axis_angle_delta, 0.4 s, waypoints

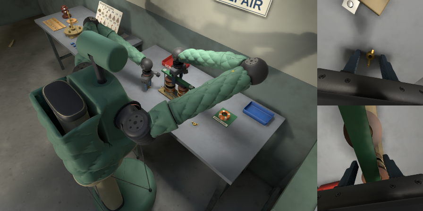R 590 24 164, 0 0 -100, -100 -2 0, 60. L 505 243 14, 0 -1 -100, -93 -36 0, 46. Base. Camera -223 -705 1092, 45 51 -74, 74 -67 -1

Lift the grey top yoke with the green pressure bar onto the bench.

right position: 0.1 0.0 -0.1; gripper: 2.0
left position: 0.0 0.0 0.0; rotation: 0.97 0.23 0.09 0.1
base: 0.0 0.0 0.0
